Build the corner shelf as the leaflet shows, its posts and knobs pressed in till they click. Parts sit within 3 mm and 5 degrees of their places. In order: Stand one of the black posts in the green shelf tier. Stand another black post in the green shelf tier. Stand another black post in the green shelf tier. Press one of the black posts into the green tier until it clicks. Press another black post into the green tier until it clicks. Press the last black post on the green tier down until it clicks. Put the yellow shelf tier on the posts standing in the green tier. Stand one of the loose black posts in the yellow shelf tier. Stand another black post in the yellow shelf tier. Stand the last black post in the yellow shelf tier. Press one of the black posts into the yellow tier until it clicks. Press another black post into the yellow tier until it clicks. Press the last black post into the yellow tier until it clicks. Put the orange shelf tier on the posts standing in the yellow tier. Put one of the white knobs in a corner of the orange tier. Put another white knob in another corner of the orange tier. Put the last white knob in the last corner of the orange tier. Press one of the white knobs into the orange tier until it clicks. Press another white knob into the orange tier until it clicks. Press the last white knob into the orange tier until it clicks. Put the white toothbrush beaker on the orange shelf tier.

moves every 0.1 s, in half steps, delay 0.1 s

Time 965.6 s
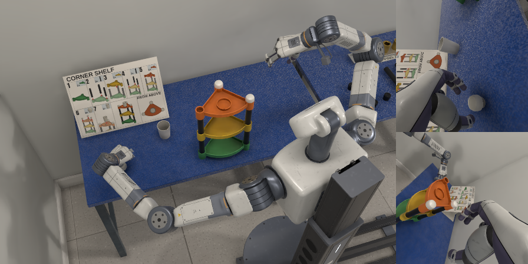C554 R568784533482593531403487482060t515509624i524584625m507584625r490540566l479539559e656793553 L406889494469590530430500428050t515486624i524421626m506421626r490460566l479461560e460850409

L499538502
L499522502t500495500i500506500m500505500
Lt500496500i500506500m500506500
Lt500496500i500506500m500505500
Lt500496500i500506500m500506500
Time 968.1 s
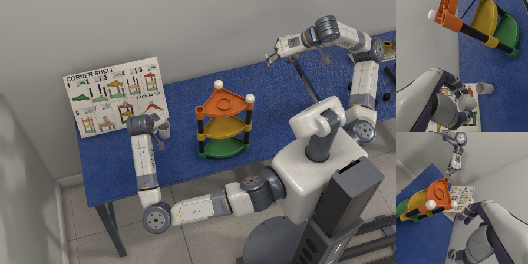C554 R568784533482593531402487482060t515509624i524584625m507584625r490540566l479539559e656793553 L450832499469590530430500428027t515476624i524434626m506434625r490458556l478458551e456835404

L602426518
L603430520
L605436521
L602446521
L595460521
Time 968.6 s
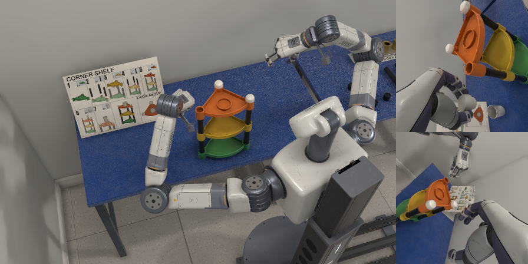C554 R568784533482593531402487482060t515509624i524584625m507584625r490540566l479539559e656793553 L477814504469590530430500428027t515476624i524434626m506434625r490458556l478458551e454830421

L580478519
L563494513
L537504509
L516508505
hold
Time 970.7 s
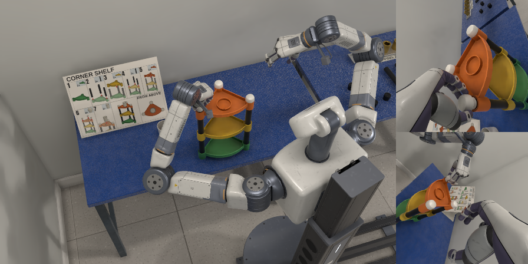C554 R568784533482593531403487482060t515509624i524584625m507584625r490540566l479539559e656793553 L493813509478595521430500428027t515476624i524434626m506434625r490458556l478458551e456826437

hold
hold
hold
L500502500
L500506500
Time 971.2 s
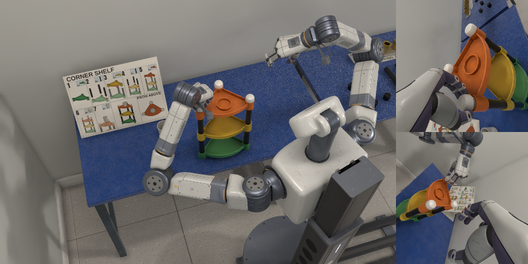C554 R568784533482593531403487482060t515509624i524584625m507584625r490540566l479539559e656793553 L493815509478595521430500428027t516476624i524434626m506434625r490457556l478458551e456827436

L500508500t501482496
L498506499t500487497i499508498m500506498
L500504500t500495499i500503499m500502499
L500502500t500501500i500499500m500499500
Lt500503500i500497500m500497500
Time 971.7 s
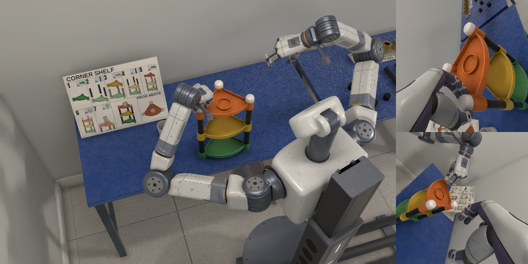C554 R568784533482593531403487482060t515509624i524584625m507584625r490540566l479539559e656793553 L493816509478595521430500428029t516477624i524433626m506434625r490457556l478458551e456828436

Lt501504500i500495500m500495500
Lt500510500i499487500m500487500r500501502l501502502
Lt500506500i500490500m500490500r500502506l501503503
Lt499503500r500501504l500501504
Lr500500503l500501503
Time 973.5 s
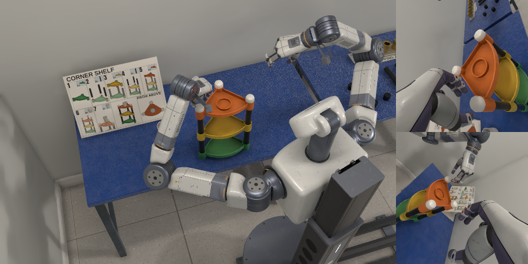C554 R568784533482593531403487482060t515509624i524584625m507584625r490540566l479539559e656793553 L492807509483597519432502427033t515478625i524431626m506429625r490460566l478461560e457823440

L487494506493492484500t500490500i500507500m500511500
L492498502494494487500t500491500i500506499m500505500
L497500498496494488500t500496500m500504500
L500500496496494488500t500499499i499503499m500502499
L504500493496492488500t500494498i499504499m500505498r500500499l501500499
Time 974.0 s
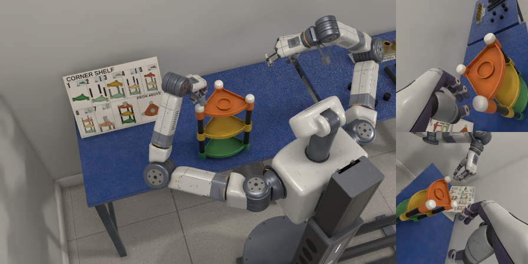C554 R568784533482593531403487482060t515509624i524584625m507584625r490540566l479539559e656793553 L491805510494599513438506422009t515465625i524442625m506441626r490460566l478461560e457822441

L506500494495492485500t500496499i500501500m500502499r500500501l501500500
L509500494495492485500t500492498i499503499m500503499r500500498l500499498
L505502496496494488500t501488496i499505498m500505498r500500497l500500497
L504502498497496493500t500504501i500498500m500498501r500500501l500500501
Lr500500502l500500502
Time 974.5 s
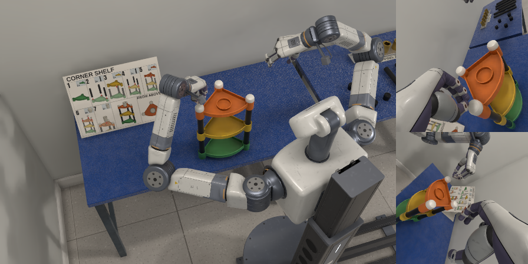C554 R568784533482593531403487482060t515509624i524584625m507584625r490540566l479539559e656793553 L492805508505599509444510418000t516456622i523446624m506447623r490460563l479461557e457824439

Li501497501
hold
hold
L498510499e497504489
L498522499e496510481
L497532498
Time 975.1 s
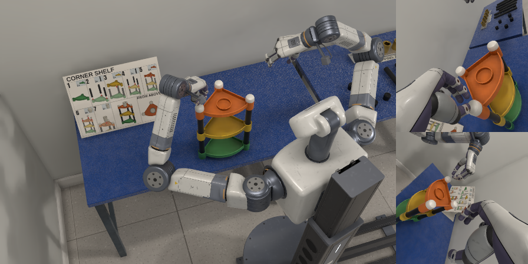C554 R568784533482593531403487482060t515509624i524584625m507584625r490540566l479539559e656793553 L493806508505599508444510418006t515464624i524443625m506443625r490460566l478461560e457824439

L498536499
L496534500
L496532500
L494538499498500499500t500499500m500498501
L493542500t500492498i499503499m500501501r500500499l501500499
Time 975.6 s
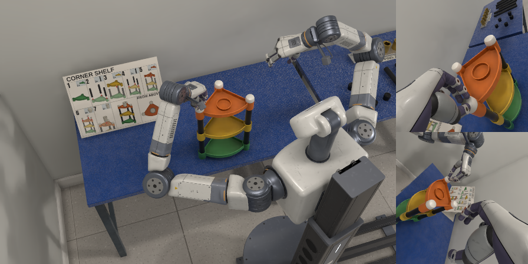C554 R568784533482593531403487482060t515509624i524584625m507584625r490540566l479539559e656793553 L492812508505599510444511418006t515464624i524443625m506443623r490460566l478461560e456828434

Lt501486495i498507497m500506498r500500497l501500497
Lt503478490i497513495m499512496
Lt503474488i497515494m499513495r500500497l501500497
L494540506r500500497
L496536507t503479491m500503499l500500498
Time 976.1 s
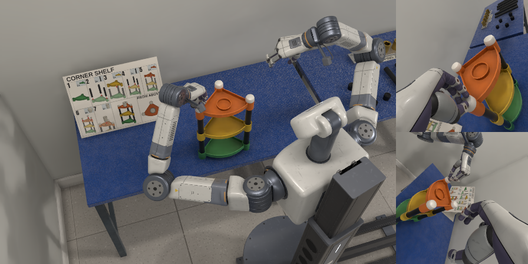C554 R568784533482593531403487482060t515509624i524584625m507584625r490540566l479539559e656793553 L492812507506599512444513418000t515457621i524440626m505450621r490460563l479461557e456829433

L499518509t502488495i498513495m500501500r500499500l501500500
L504496509t500502501i499506498m501496503r500500502l500500502
L506480509t499511504i500501500m501492504l500500503
L515468507t498513504r500500502l500500504
L547466508r500500502l500500502
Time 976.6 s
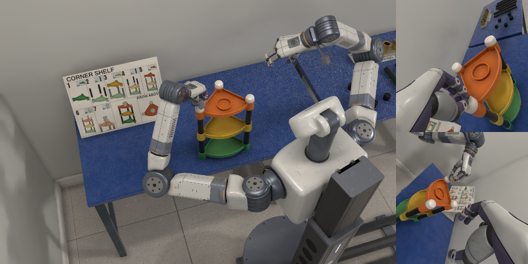C554 R567784534482594531402487482060t515509624i524584625m507584625r490540566l479539559e656793553 L492811508506599509444511418000t516456622i523444625m506445624r490460563l479461557e456827436

L578476515t500504501i500499500r500500502l500500501
L599488522i500499500r500500502
L607498524
L615502524
L619504525
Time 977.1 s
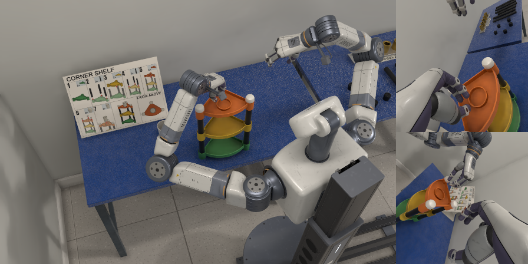C554 R568784534482593531402487482060t515509624i524584625m507584625r490540566l479539559e656793553 L512806512506599508444510418010t515466624i524441625m506441625r490460566l479461559e460821449

L615504524
L599506522
L569514514
L541522506
L518526502
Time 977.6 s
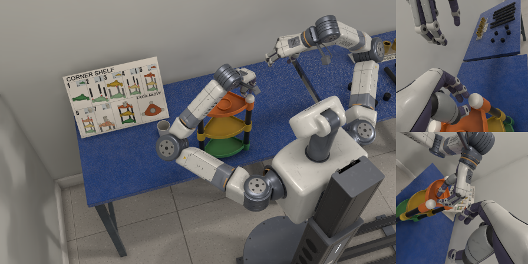C554 R568784534482593531403487482060t515509624i524584625m507584625r490540566l479539559e656793553 L539807518506600508444510418010t515466624i524441625m506441625r490460566l479461559e468817465

L504530500
L496532500
L494534499
L494538499
L493540500
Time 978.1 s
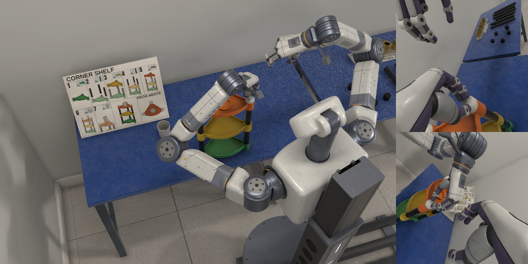C554 R568784533482593531403487482060t515509624i524584625m507584625r490540566l479539559e656793553 L541812518507599510444512418012t515466624i524441625m506438625r490460566l479461559e468820464

L493540503t500499500i500501500m500502500
L494540501t500493498i499504499m500504499r500500499l500500499
Lr500500498l500500498
Lr500500497
L496536502
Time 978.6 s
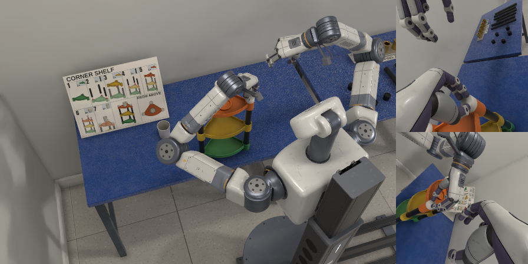C554 R568784533482593531403487482060t515509624i524584625m507584625r490540566l479539559e656793553 L541813518507599512445514418012t515464624i524439626m506436625r490460565l479461558e467821463

L500516504t500497499i500504499r499500500
L503494507t500501500i500502499m500504500r500500502l500500501
L500478507t500503501i500500499m500503500r500500502l500500502
L490468508i500498500r500500502
L463468522
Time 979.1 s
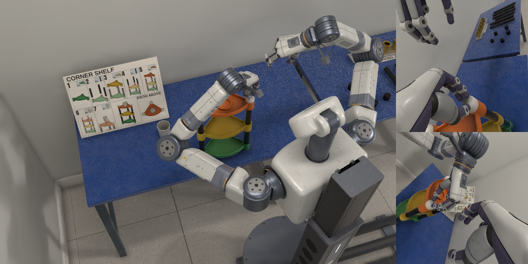C554 R567784534482594531402487482060t515509624i524584625m507584625r490540566l479539559e656793553 L541811519506599509444511418010t515465624i524441625m506439625r490460565l478461558e469819465

L434476541
L413490557
L408502561
L408508561
L417510554
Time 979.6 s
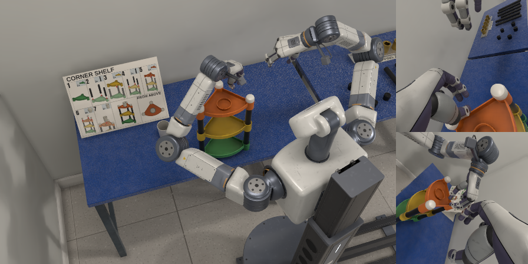C554 R568784534482593531403487482060t515509624i524584625m507584625r490540566l479539559e656793553 L524806530506599508444510418013t515467625i524439625m506439625r490460566l478461559e468818464

L445518536
L472524518
L490526505
L498528499
L499532497
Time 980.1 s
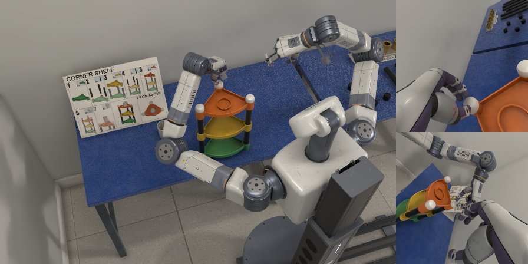C554 R568784533482593531403487482060t515509624i524584625m507584625r490540566l479539559e656793553 L511811538506599508444510418013t515467625i524439625m506439625r490460566l478461559e467822463

L495536497
L494542499
L494544501m500501502
L494544501t501496499i500502499m500500501
Lt501493498i499503499m500501501r500499498l501500499
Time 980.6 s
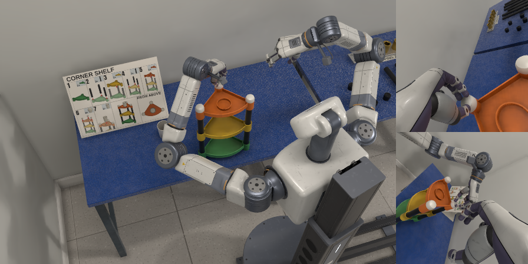C554 R568784533482593531403487482060t515509624i524584625m507584625r490540566l479539559e656793553 L511813537506599512444513418013t515466624i524438625m506437623r490460566l478461559e466824461

Ll501500498
Lt501495499r500500498
L498538503
L500518504t501499500i500502500m500501502e501490503
L503496507t501506501i500497500m500497502r500500502l500500501e505478510
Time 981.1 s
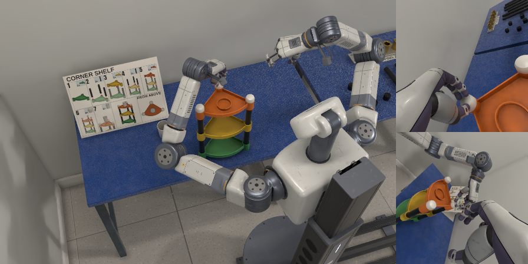C554 R568784533482593531403487482060t515509624i524584625m507584625r490540566l479539559e656793553 L511813537507599512444514418013t514464623i524437625m506436623r490460563l479461557e466825461

L504486505t501511501i500494500m500495502l500500502
L501478503t500510501r500500502
L488472497501500503500t500518500i500485500m500486500
L472468496502502504500t500525500i500476500m500477500
L454478498503502507500i500480500
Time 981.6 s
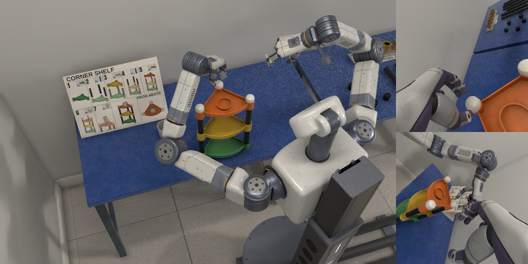C554 R568784533482593531403487482060t515509624i524584625m507584625r490540566l479539559e656793553 L510808538505599509444511418042t515481625i524424626m506424625r490460566l479461559e467820462

L440494498504502509500
L430512499505504510500
L423526499504504512500
L420538500506504513500
L425548500506504513500
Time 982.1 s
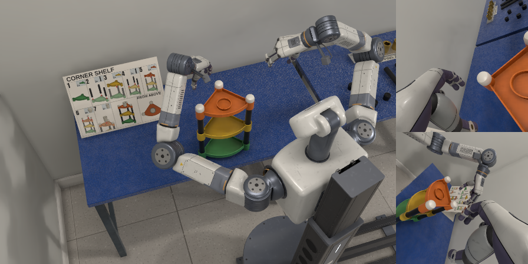C554 R568784533482593531403487482060t515509624i524584625m507584625r490540566l479539559e656793553 L492809537497599513441508420074t515498625i524409625m506409625r490460566l479461559e464819458

L426558501507504511500
L425566500506506513500
L423578502508506514500
L425588503508504514500
L431594502508504514500
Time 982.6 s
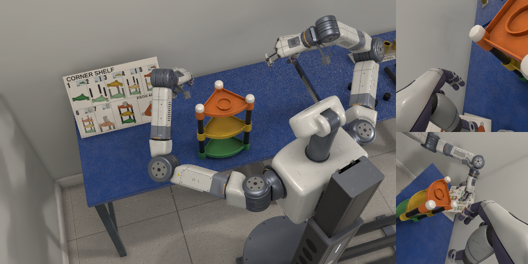C554 R568784533482593531403487482060t515509624i524584625m507584625r490540566l479539559e656793553 L472826538486597520436506423074t515498625i524409625m506409625r490460566l479461559e460828449

L436596500506506513500e492538460
L443604500506506513500
L446612499507504516500
L456614499508504514500
L465608499507504511500
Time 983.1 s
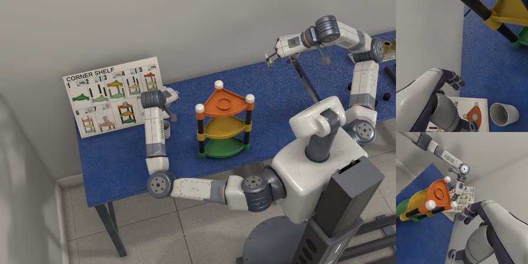C554 R568784533482593531403487482060t515509624i524584625m507584625r490540566l479539559e656793553 L456854538475593526432502427074t515498625i524409625m506409625r490460566l479461559e459840438

L475596499505504510500
L483582497504502509500
L492556497
L498532499
L500512500
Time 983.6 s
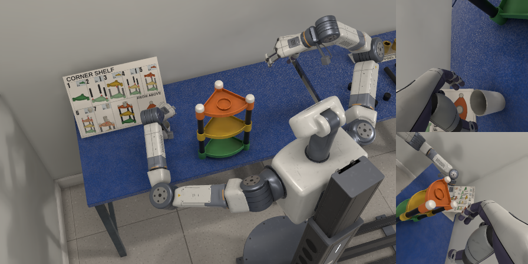C554 R568784533482593531403487482060t515509624i524584625m507584625r490540566l479539559e656793553 L450874538469590530431500428074t515498625i524409625m506409625r490460566l479461559e460850431

hold
hold
hold
L500512500
L500526500
L500542500
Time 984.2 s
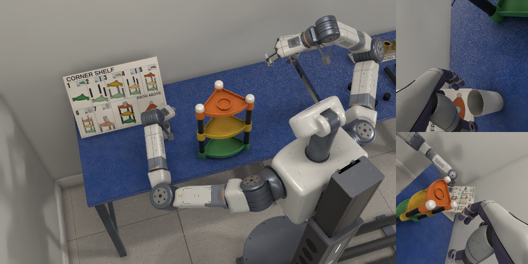C554 R568784533482593531403487482060t515509624i524584625m507584625r490540566l479539559e656793553 L450877538469590530431500428074t515498625i524409625m506409625r490460566l479461559e461851431

L500546500t500496500i500505500m500505500
L500540500
L499524502t500496500i500505500m500505500
L500512500t500496500i500505500m500505500
Lt500496500i500505500m500505500
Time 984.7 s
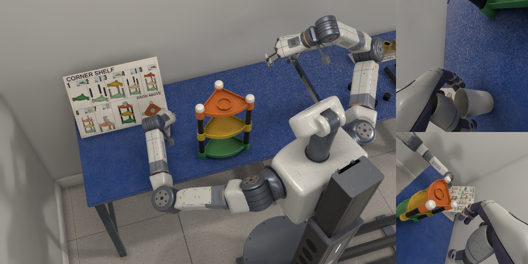C554 R568784533482593531403487482060t515509624i524584625m507584625r490540566l479539559e656793553 L450886538469590530431500428065t515494625i524414625m506414625r490460566l479461559e462854430

Lt500496500i500505500m500505500
L500498500t500496500i500505500m500505500
Lt500496500i500505500m500505500
Lt500496500i500505500m500505500
Lt500501500i500505500m501500500
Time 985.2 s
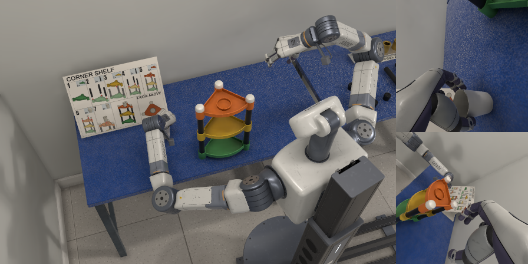C554 R568784533482593531403487482060t515509624i524584625m507584625r490540566l479539559e656793553 L450886538469590530431500428053t515489625i524422625m506422626r490460566l479461559e462855430

L500498500t500496500i500501500m500501500
L500490500t500491500i500502500m500503499r500500498l500500498
L500478500t500487499i499503499m500505498r500500497
L503458499t500489499i499504499r500500497l501500497
L507440500t500489499i499506499m500506499r500500497e489472503
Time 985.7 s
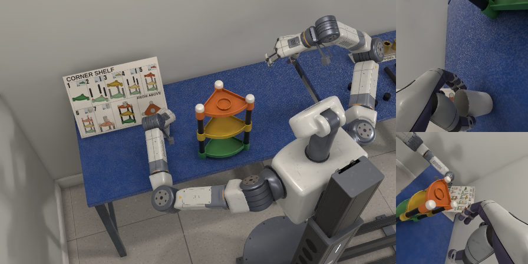C554 R568784533482593531403487482060t515509624i524584625m507584625r490540566l479539559e656793553 L450883538469590530431500428051t515488625i524423625m506422625r490460563l479461557e462854430

L515416498m500507499r500500497l501499498
L525402494r500500497l500500498
L532392494r500500497l500500498
L535392493
L539386494t501489499m500506499r500499498l500499498
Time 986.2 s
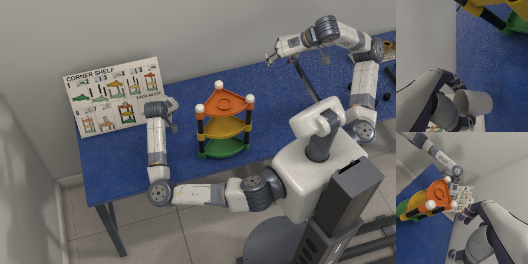C554 R568784533482593531403487482060t515509624i524584625m507584625r490540566l479539559e656793553 L456859537469590530431500428050t515488625i524423625m506422625r490460559l479460554e459845432

L543384491
L547386489
L548392487t500489499r499499499l500499499
L555392487
L559392485e502440532
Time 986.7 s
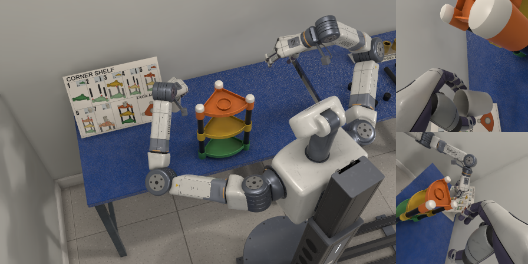C554 R568784533482593531403487482060t515509624i524584625m507584625r490540566l479539559e656793553 L468830534469590530431500428050t516488625i524423625m506423625r490459557l478459552e458834439

L565396482r500499499l500499499
L568402478
L579412476
L586420471
L594438467
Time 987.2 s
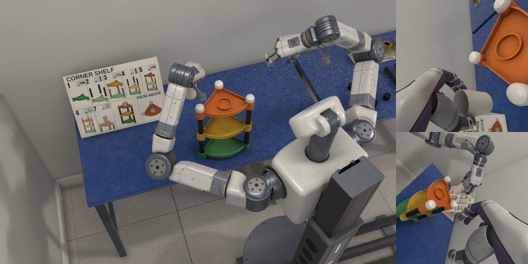C554 R568784533482593531403487482060t515509624i524584625m507584625r490540566l479539559e656793553 L487804529469590530431500428050t515488625i524423625m506423625r490458556l478458551e459819447

L598458464
L599488462
L596512463
L577530470
L555534480
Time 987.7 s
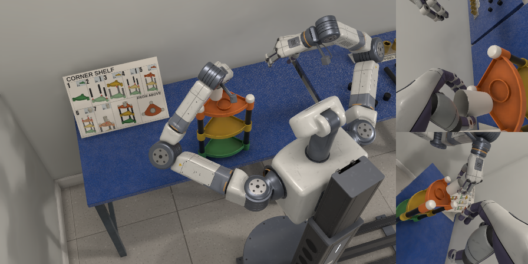C554 R568784533482593531403487482060t515509624i524584625m507584625r490540566l479539559e656793553 L512799519468590530431500428050t515488625i524423625m506423625r490458556l478458551e462811454

L527530491
L509518496
L501508498
hold
L500500500
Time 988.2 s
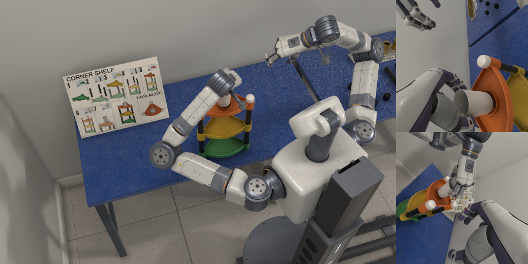C554 R568784533482593531403487482060t515509624i524584625m507584625r490540566l479539559e656793553 L517804517469590530431500428050t515488625i524423625m506423625r490458556l478458551e463814455

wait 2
L501500503498500499500
L501502503494500499500
L501508503
L501514503496500500500
L500516500
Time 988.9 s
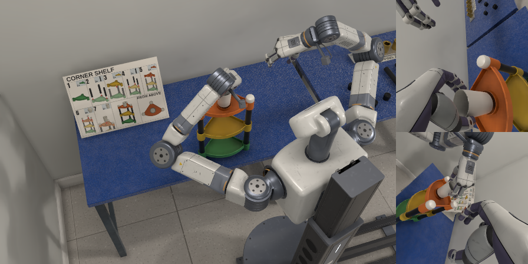C554 R568784533482593531403487482060t515509624i524584625m507584625r490540566l479539559e656793553 L517805517470591527431498428050t515488625i524423625m506423625r490458556l478458551e463814456

L500514500
L500508500
hold
hold
Lt500494500i500503500m500503500
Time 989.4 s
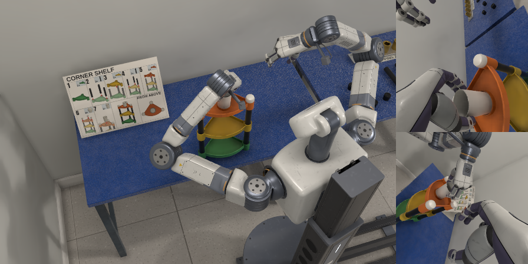C554 R568784533482593531403487482060t515509624i524584625m507584625r490540566l479539559e656793553 L517808518470592526431498428050t515488625i524423625m506423625r490458556l478458551e463815455

Lt500501500i500501500m500501500
Lt500502500i500498500m500498500
Lt500504500i500496500m500496500
Lt500509500i500487500m500487500r500501502l500501501
Lt500509500i500487500m500488500r500503503l501502504
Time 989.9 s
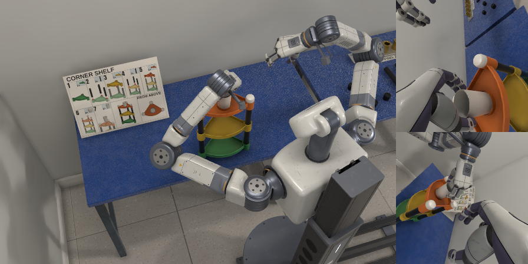C554 R568784533482593531403487482060t515509624i524584625m507584625r490540566l479539559e656793553 L517808518470592526431498428058t515492625i524420625m506419626r490458556l478458551e463815455

Lt500504500i500492500r500501506l500501503
L500502500r500500504l501502505
Lr500500503l500500503
Lr500500502l500500503
Lr500500502l500500502
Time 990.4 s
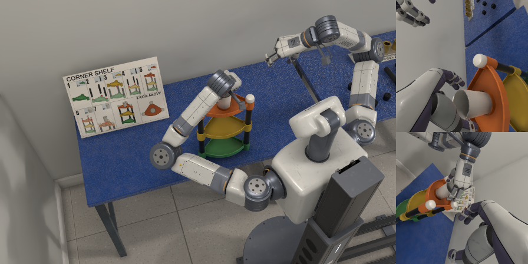C554 R568784533482593531403487482060t515509624i524584625m507584625r490540566l479539559e656793553 L517808518470592526431498428074t515498625i524409626m506408626r490460563l478460557e463816455

Lr500500502
L500496500r500500502
L500488500r500500502l501500501
L498472499
L495456497l500501501
L476448492t500512499i500487500m500488500
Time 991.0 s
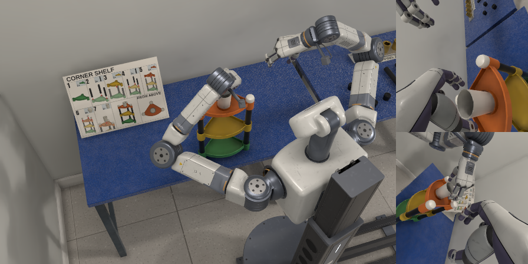C554 R568784533482593531403487482060t515509624i524584625m507584625r490540566l479539559e656793553 L517804517470592526431498428074t515498625i524409626m506408626r490460566l479460559e463814456

L448448489e489474472
L419458483e475474438
L399470480l501500500e472488428
L398482479
L411492484
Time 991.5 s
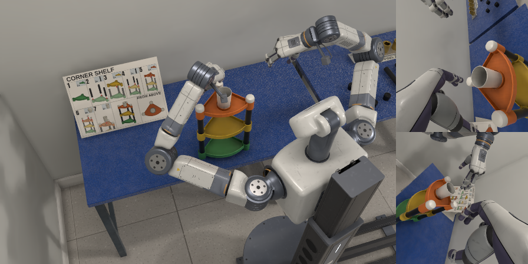C554 R568784533482593531403487482060t515509624i524584625m507584625r490540566l479539559e656793553 L499793513470592527431498428096t515510624i524398625m506397626r490460566l479461560e460807446

L432496488
L455496493
L477496495
hold
hold
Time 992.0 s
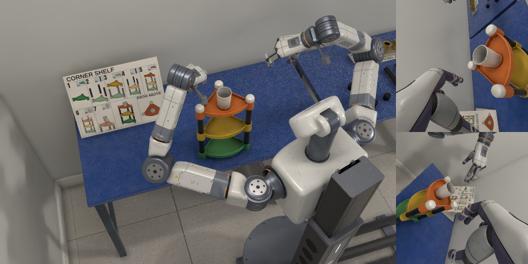C554 R568784533482593531403487482060t515509624i524584625m507584625r490540566l479539559e656793553 L486792511470592526430498428096t515510624i524398625m506397626r490460566l479461560e457809439

hold
hold
hold
hold
hold
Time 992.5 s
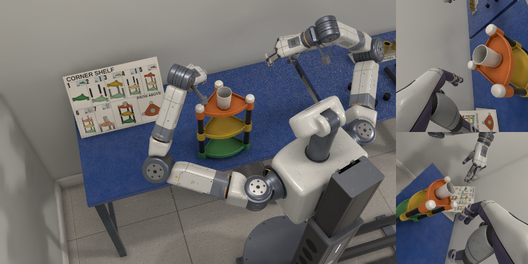C554 R568784533482593531403487482060t515509624i524584625m507584625r490540566l479539559e656793553 L486792511470592526431498428096t515510624i524398625m506397626r490460566l479461560e457809439

hold
hold
hold
hold
hold
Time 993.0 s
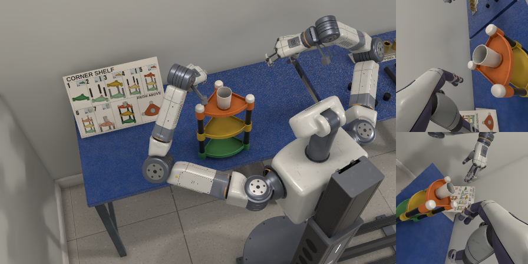C554 R568784533482593531403487482060t515509624i524584625m507584625r490540566l479539559e656793553 L486792511470592526431498428096t515510624i524398625m506397626r490460566l479461560e457809439

done
